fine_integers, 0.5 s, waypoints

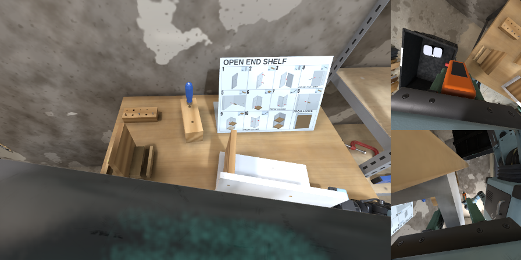R 286 -288 70, 3 100 0, -100 3 0, 48. L 249 504 382, 0 1 -100, 49 -87 -1, 42. Base. Head 9 53. Camera 96 11 626, 59 9 -80, 15 -99 0
28553,-28751,7030,-11853,12273,11885,4786,24894,50380,38206,-30259,-7916,-3,4179,0,0,0,1489,9293

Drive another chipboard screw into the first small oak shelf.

27987,-35058,20646,-15993,16587,8487,4786,24859,50368,38329,-30258,-7915,-24,3180,-3,-10,0,1490,9291
